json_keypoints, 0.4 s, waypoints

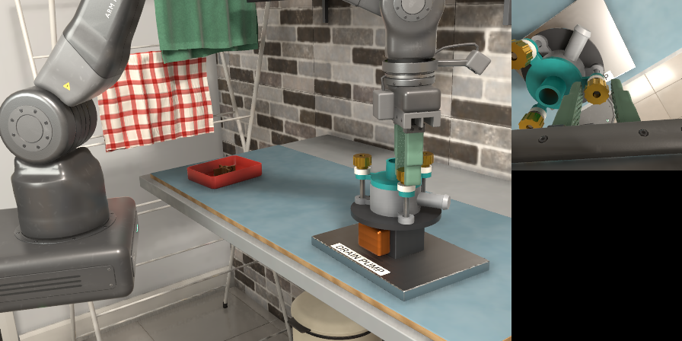R 567 -243 166, 0 0 -100, -11 -99 0, 33. Camera 257 -953 408, 13 95 -29, 99 -16 -6
{"arm": {"points": [566.7, -242.6, 285.6, 569.8, -216.5, 165.6, 564.2, -269.0, 165.7]}}

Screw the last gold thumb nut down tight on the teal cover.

{"arm": {"points": [567.0, -243.5, 285.0, 548.2, -225.1, 165.1, 586.0, -261.3, 165.0]}}
